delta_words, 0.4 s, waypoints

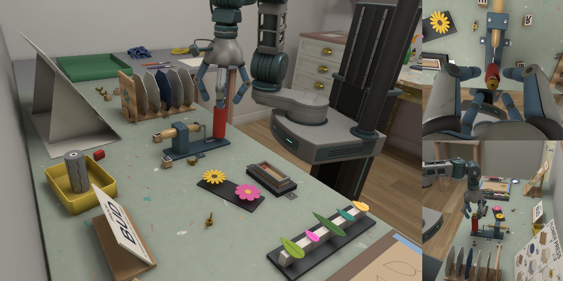R 40 267 748, 0 100 0, 12 0 99, 67, tips 0 -45 157, 42 0 157, 0 42 158, -41 0 157. Camera 411, 2 48 88, 100 -4 0

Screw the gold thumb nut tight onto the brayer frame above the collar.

R right 9 up 40 away 6 tipnear 4 ccw 17 tipleft 9 open 3t500500501i503500500m500503500r497500500
